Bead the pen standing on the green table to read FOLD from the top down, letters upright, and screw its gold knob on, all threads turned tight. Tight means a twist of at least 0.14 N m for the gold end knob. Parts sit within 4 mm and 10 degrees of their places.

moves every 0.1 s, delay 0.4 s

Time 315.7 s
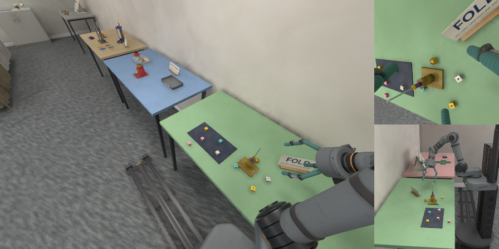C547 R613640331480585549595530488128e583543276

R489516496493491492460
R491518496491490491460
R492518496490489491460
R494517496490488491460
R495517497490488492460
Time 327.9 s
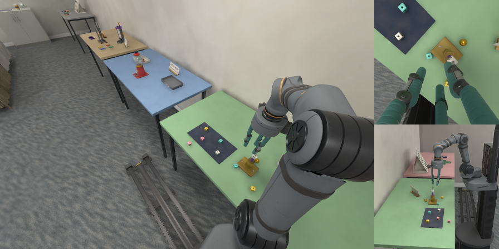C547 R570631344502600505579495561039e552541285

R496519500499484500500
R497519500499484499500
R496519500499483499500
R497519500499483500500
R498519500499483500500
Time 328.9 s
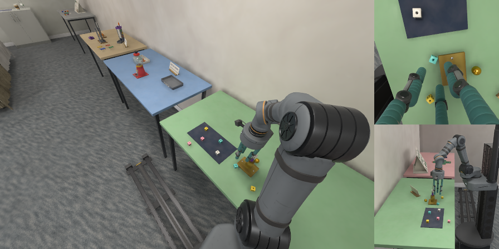C547 R566652344502600503526496597039e554544294

R499520500500497500500
R499510500
R500503500
hold
hold
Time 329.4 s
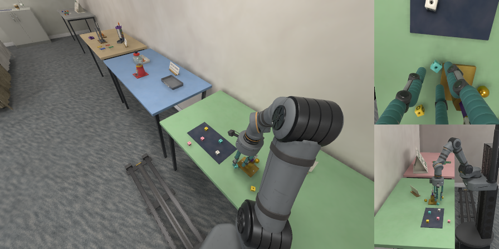C547 R565667343500600499504501600039e557549304

R499505499500500500492
R499510499
R499513500
R499513500
R499509500
R500505500
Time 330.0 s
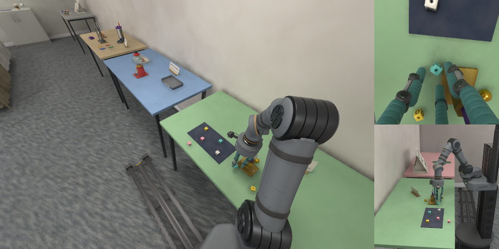C547 R565669343500600500505500600039e557550306

R500503500
R500503500
hold
hold
R500500500500500500469
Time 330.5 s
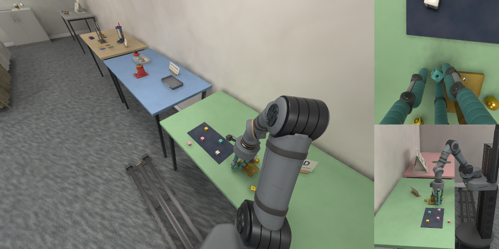C547 R565674343500600500505500600031e558553310

hold
hold
hold
hold
hold
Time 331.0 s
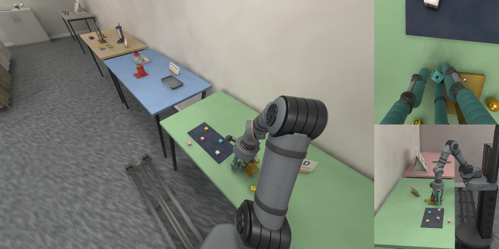C547 R564675343500600500505500600029e558553311

hold
hold
hold
hold
R500494500
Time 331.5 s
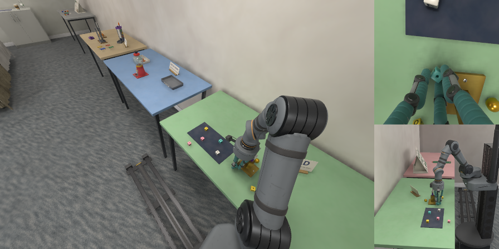C547 R564675343500600500505500600022e558553311

R501485500
R503473500501498499500
R504463500502494499500
R506458500503490499500
R508456500503487498500
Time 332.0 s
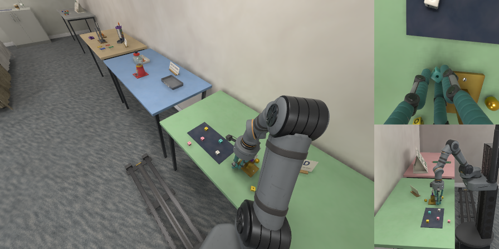C547 R565672343500600500505500600022e557551308

R510457500502485498500
R511457500501483499500
R513458500499483500500
R514459500497484500500
R515459500496484500500
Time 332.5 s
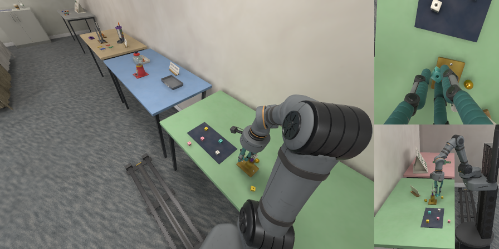C547 R568650343503600506485495599022e556543292

R516460500495485501500
R518465499496490501500
R518473500497495501500
R514487500
R509499500499499500500
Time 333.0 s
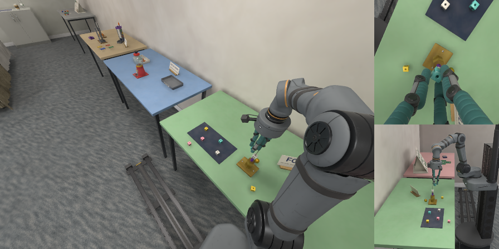C547 R575629343502600503459498591022e560541285

R504503500
hold
hold
hold
R500504501
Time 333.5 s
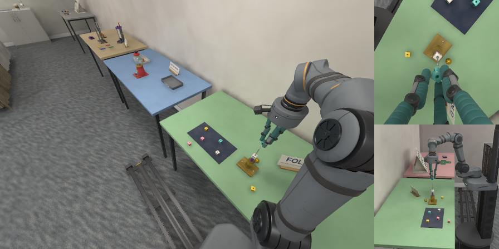C547 R582620343500600499452501588022e565542287

R499509501
R498514501
R498515501
R499512500
R499508500
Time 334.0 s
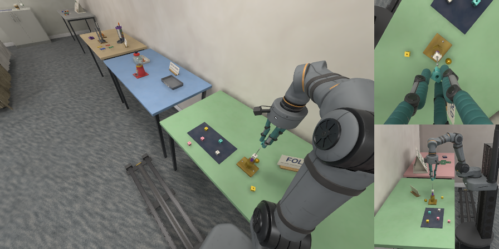C547 R582622343500600499452501588022e565542287

R500507500
R500508500
R500512500
R501516500
R501519500
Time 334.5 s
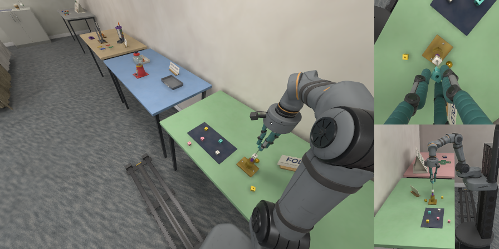C547 R581628343500600499452501588022e565542288

R500521500
R500520500
R500518500
R500512500
R500507499
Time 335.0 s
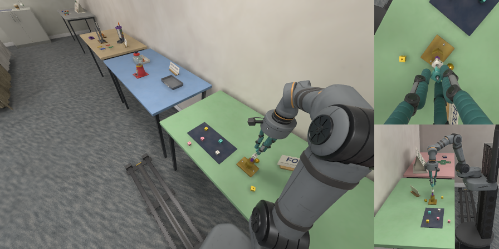C547 R581638343500600499452501588022e566543291

R500503499
R500501500
hold
hold
R500500500500500500517
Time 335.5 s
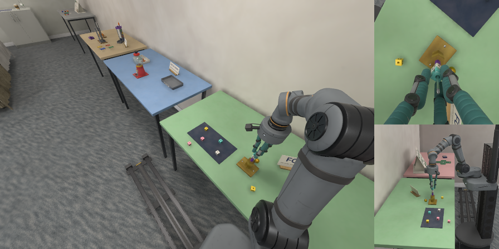C547 R582644343500600499452501588022e566544293

hold
hold
hold
hold
hold
R500496500
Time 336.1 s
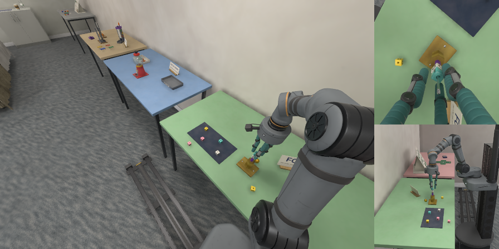C547 R582644343500600499452501588038e566544293

R500490500
R500480500
R500468500
R500465495501499500500
R499473485502496499500e491494476
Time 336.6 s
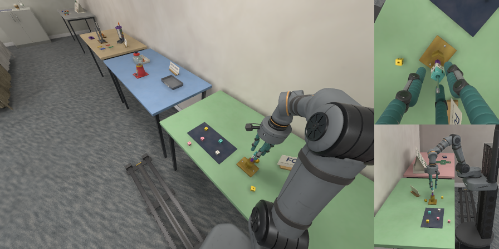C547 R582643343500600500452501588039e566544293

R498491477503493498500
R497511475504489497500
R499523477503485497500
R500527479502484497500
R499527481501484498500
